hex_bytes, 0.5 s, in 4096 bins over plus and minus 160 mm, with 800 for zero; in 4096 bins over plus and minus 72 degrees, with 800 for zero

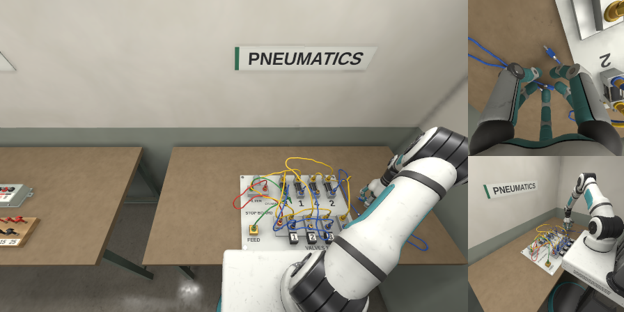R 641 839 411, 2 99 -12, -19 12 97, 33, tips 0 -24 147, 23 -8 146, 15 19 146, -14 20 147, -23 -8 146. Base. Camera 934, 0 77 64, 100 0 0

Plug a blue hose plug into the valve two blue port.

8CA7729A48037F276ECB8800800800800800800800800800800800800800800800800800800
